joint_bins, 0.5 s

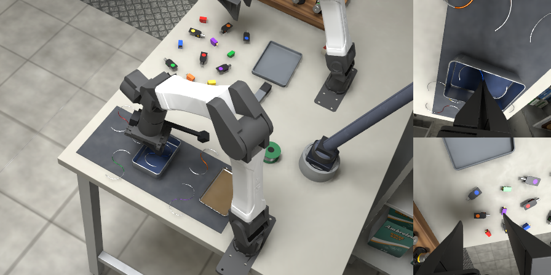R joints 0 26 73 82 89 1, 398 -296 117, -2 2 -100, 2 100 2, 75. L joints 15 15 108 50 94 27, 363 209 27, 13 3 -99, -20 98 0, 1. Camera -4 918 1231, 20 -55 -81, -87 -48 12

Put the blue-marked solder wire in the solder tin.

128 128 128 128 128 128 255 128 130 132 121 128 128 0
